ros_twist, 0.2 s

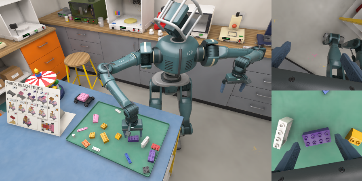R 502 -307 49, 0 -1 -100, 2 -100 1, 77. L 249 328 148, 0 1 -100, 0 -100 -1, 110. Base. Camera 1091 -248 906, -75 -3 -66, 0 100 -5

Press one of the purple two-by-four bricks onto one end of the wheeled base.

right_twist: {linear: {x: 0.002, y: -0.002, z: -0.088}, angular: {x: 0.00, y: 0.00, z: 0.00}}
right_gripper: {position: 0.077}
left_twist: {linear: {x: 0.000, y: 0.000, z: 0.000}, angular: {x: 0.00, y: 0.00, z: 0.00}}
left_gripper: {position: 0.110}
cmd_vel: {linear: {x: 0.000, y: 0.000}, angular: {z: 0.00}}
